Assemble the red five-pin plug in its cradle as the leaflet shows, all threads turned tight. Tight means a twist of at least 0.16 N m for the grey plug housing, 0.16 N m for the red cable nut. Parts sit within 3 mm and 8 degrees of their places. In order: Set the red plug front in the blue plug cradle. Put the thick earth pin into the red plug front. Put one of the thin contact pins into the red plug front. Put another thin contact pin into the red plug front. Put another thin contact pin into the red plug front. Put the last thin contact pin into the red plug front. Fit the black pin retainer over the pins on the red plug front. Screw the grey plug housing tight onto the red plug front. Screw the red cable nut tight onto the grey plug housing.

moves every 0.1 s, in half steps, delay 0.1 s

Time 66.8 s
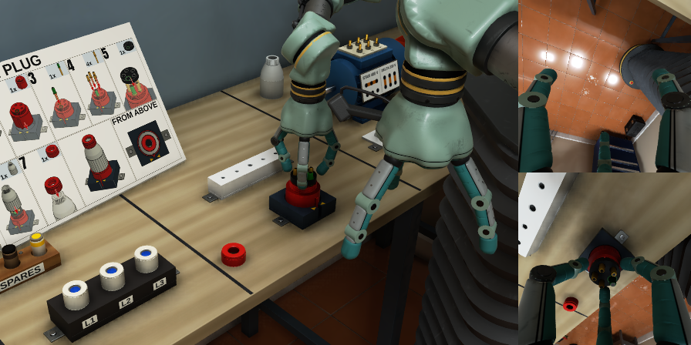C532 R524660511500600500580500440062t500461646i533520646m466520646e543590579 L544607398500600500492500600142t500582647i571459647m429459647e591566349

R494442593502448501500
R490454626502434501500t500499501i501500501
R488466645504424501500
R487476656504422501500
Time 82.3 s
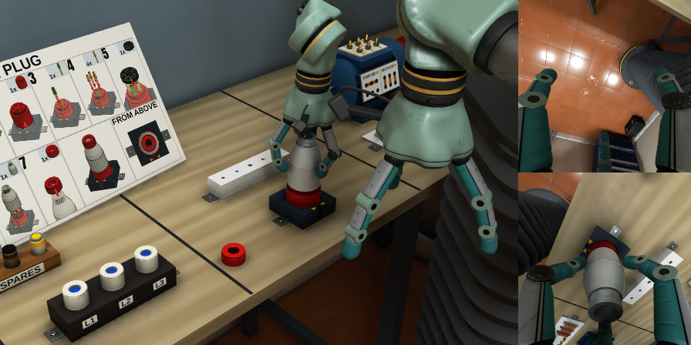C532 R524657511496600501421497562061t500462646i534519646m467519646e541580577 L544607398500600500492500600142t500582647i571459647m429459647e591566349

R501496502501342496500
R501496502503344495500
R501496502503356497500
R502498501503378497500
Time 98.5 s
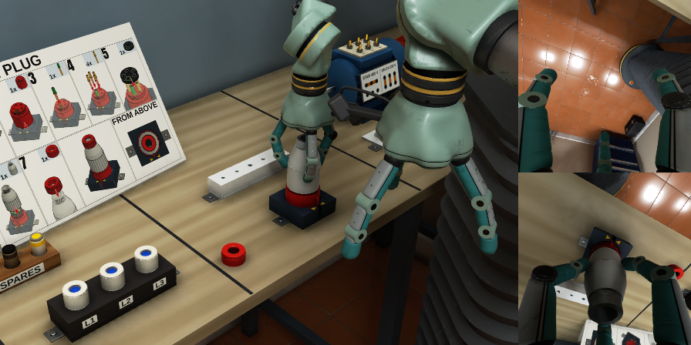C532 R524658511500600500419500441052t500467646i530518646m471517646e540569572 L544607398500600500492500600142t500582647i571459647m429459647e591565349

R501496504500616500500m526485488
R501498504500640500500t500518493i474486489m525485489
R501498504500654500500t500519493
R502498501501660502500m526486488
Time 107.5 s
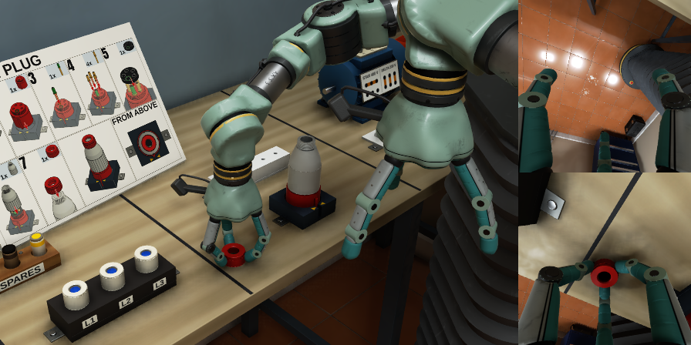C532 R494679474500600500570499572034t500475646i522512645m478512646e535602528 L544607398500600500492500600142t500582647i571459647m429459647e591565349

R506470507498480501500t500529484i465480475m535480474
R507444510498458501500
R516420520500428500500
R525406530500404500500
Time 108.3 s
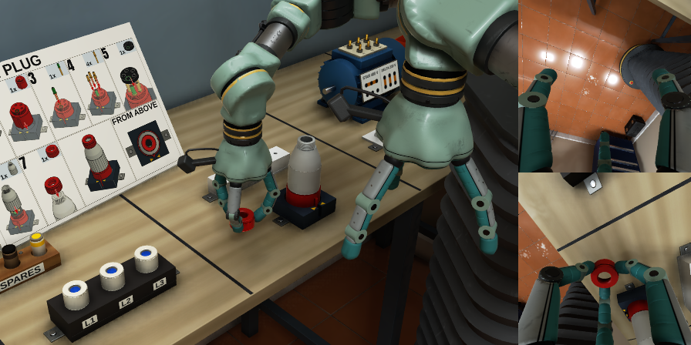C532 R499660480499600500508500600034t500475645i521513645m478513645e532584543 L544607398500600500492500600142t500582647i571459647m429459647e591565349

R554414566501376498500
R557418567502376499500
R557422569501378498500
R560424570499378498500
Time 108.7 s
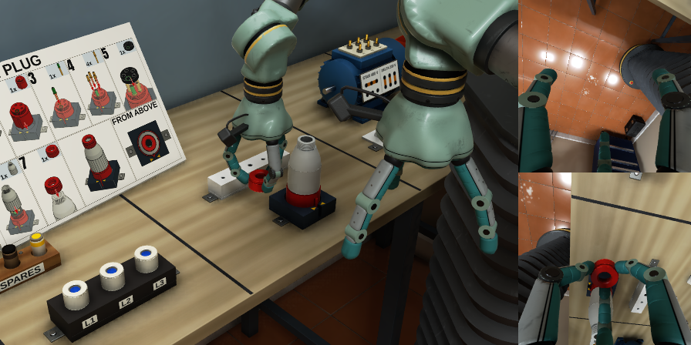C532 R506649488500600500452500588034t500475645i521513645m478513645e534575552 L544607398500600500492500600142t500582647i571459647m429459647e591565349

R561426574499376498500
R561428576500376500500
R563434575500378500500
R560442572502386499500
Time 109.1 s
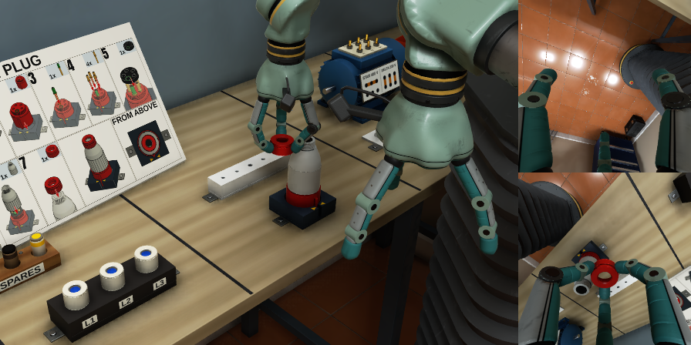C532 R514638499500600500409500541034t500475645i521513645m478513645e538564564 L544607398500600500492500600142t500582647i571459647m429459647e591565349

R553460562501402498500
R541480549501424498500
R528494532499452498500
hold
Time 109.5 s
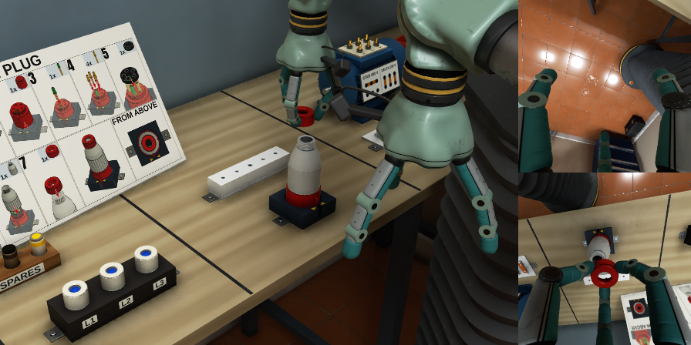C532 R523631510500600500401500484034t500475645i521513645m478513645e544556576 L544607398500600500492500600142t500582647i571459647m429459647e591565349

R506498507500490500500
hold
hold
hold
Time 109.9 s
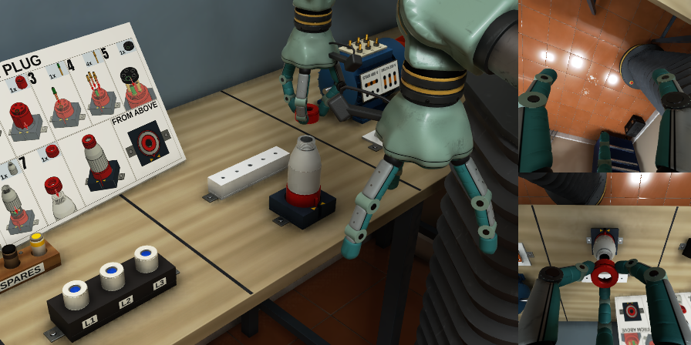C532 R524631511500600500403500476034t500475645i521513645m478513645e545556576 L544607398500600500492500600142t500582647i571459647m429459647e591565349

hold
R502520501
R504542501
R505554503500502500500
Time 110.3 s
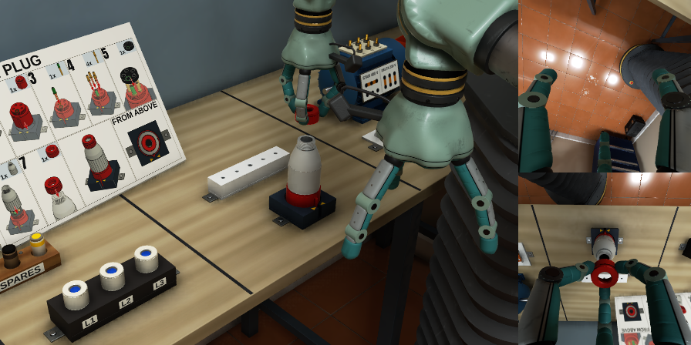C532 R524633511500600500403500476034t500475645i521513645m478513645e544557576 L544607398500600500492500600142t500582647i571459647m429459647e591565349

R505550503500504500500
R503538503500506500500
R502528501500510500500
R502520501500524500500
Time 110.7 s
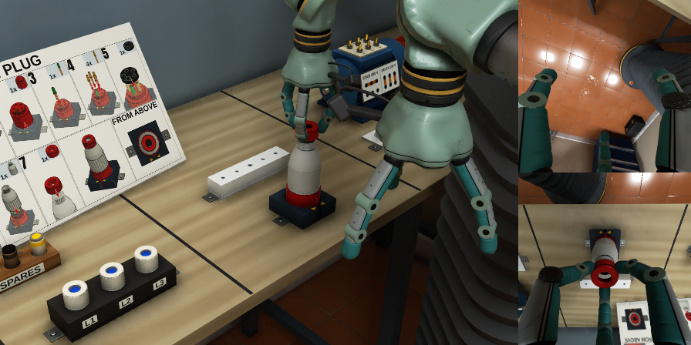C532 R525641511500600500402500479034t500475645i521513645m478513645e543562576 L544607398500600500492500600142t500582647i571459647m429459647e591565349

R502514501501540502500e494528502
R502510501501560502500e495530504
R502506501500576500500e497526503
R501504502498594501500i466479475m536480473
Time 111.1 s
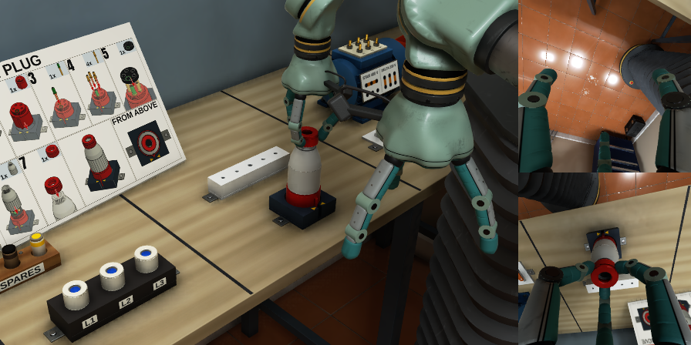C532 R525643511500600501400500505034t500475645i521513645m478513645e542566576 L544607398500600500492500600142t500582647i571459647m429459647e591565349

R501502502498610501500
R502498501500630500500
R502498501500646500500
R502498501500658500500
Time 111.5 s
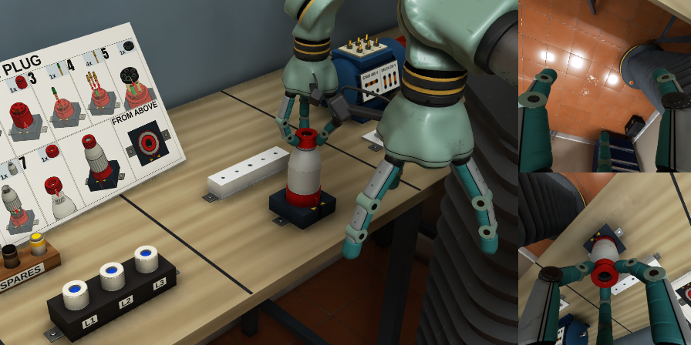C532 R525643511500600500422500563034t500475645i522512645m479513645e542569577 L544607398500600500492500600142t500582647i571459647m429459647e591565349

R501498502501662502500
R502498501500664500500
R502498501500666500500
R502498501500666500500i464480474m534478474
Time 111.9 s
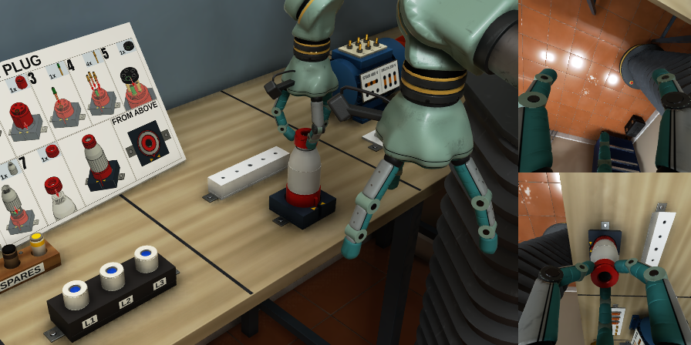C532 R525643511500600500496500600034t500475645i522512645m479513645e542574578 L544607398500600500492500600142t500582647i571459647m429459647e591565349

R502498501500668500500
R502498501500666500500
R502498501500666500500e500548500 Le496500501
R502498501500666500500
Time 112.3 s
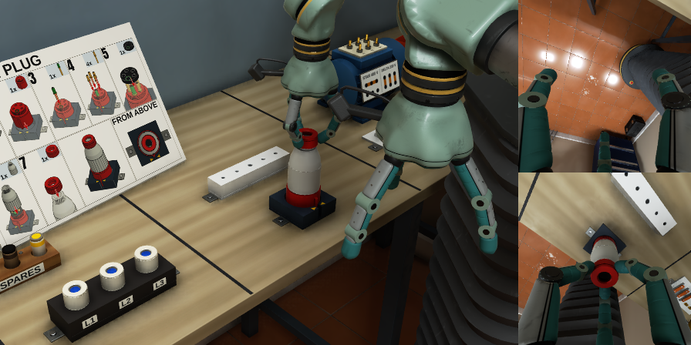C532 R525643511500600500574500567034t500475645i522512645m479513645e542580579 L544607398500600500492500600142t500582647i571459647m429459647e591565349

R502498501500668500500
R502498501500668500500
R502498501500666500500
R502498501500666500500
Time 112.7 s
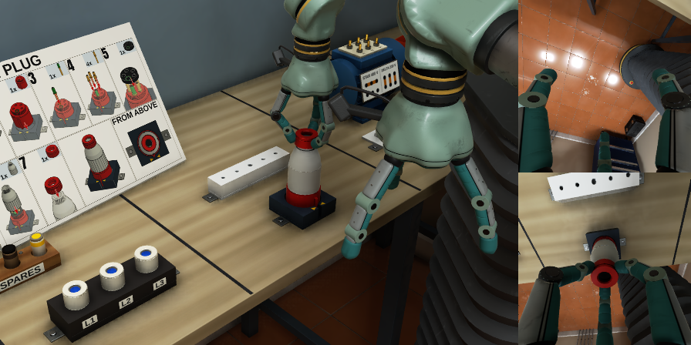C532 R524643511500600500599500486034t500475645i522512645m479513645e543587579 L544607398500600500492500600142t500582647i571459647m429459647e591565349

R502498501500666500500
R502498501500666500500
R502498501500662500500
R502498501500642500500
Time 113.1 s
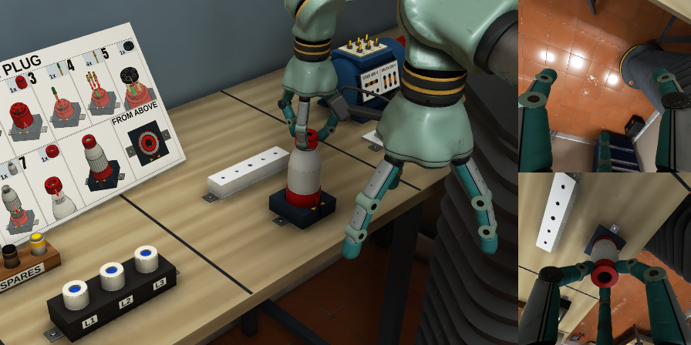C532 R524643511500600500553500415034t500475645i522512645m479513645e543594578 L544607398500600500492500600142t500582647i571459647m429459647e591565349

R502498501500616500500
R502498501500576500500
R502498501500542500500
hold
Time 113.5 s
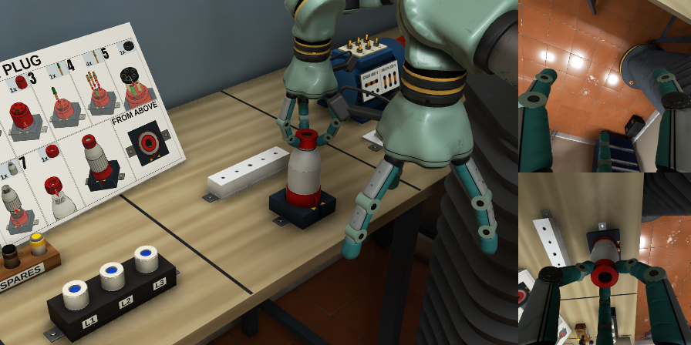C532 R524643511500600500505500400034t500475645i522512645m479513645e543598577 L544607398500600500492500600142t500582647i571459647m429459647e591565349

hold
hold
Ri464481475
hold
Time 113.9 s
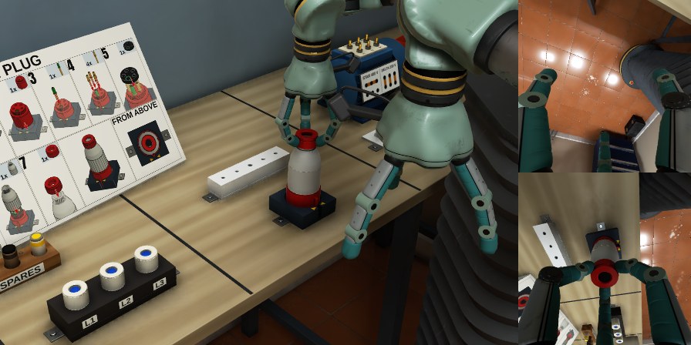C532 R524643511500600500503500400034t500475645i522512645m479513645e543598577 L544607398500600500492500600142t500582647i571459647m429459647e591565349

hold
Rt500515493i480489490m520488490
Rt500499500i500499500m501500500
Rt500498500i501500500m499501500
Rt500498500i502501500m498501500
Rt500499500m499501500
Rt500499500i501501500
R502498501500484500500
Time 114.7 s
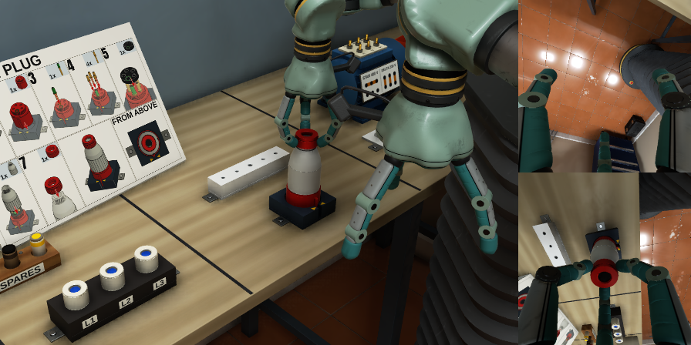C532 R525643511500600500503500400040t500472646i524514646m476514646e543598577 L544607398500600500492500600142t500582647i571459647m429459647e591565349

R502498501500456500500
R501496502500418500500
R501496502500382500500t500501500
R503496503500358500500
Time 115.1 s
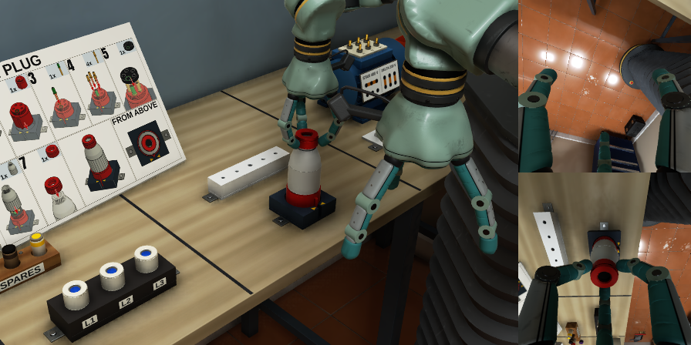C532 R524643510500600500535500406041t500471646i525514646m476514646e543595577 L544607398500600500492500600142t500582647i571459647m429459647e591565349

R503498503500344500500
R503498503500338500500
R502498501499334498500
R502496501499334498500
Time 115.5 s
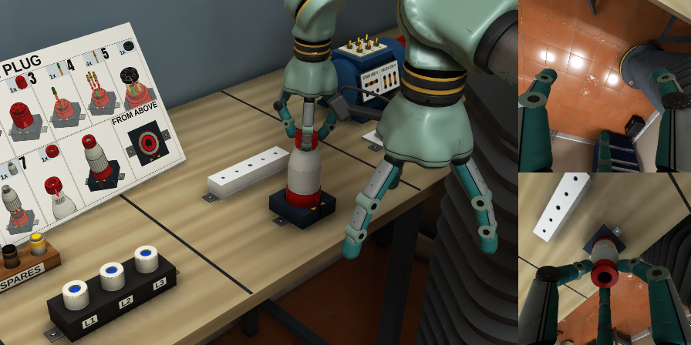C532 R525643511500600500593500463041t500472646i525514646m476514646e542588578 L544607398500600500492500600142t500582647i571459647m429459647e591565349

R502496501498334499500
R502496501498334501500
R502498501498334501500
R502498501500334500500
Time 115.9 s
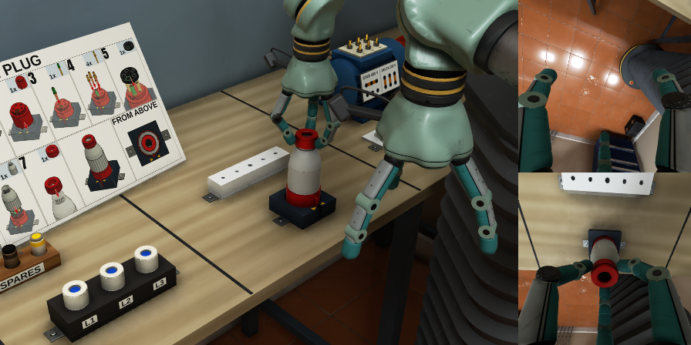C532 R525643511500600500588500548041t500472646i525514646m476514646e542581579 L544607398500600500492500600142t500582647i571459647m429459647e591565349

R501498502500334500500
R501496502500334500500t500499500i501500500m499500500
R502496501500334500500
R503496503498334501500m499501500
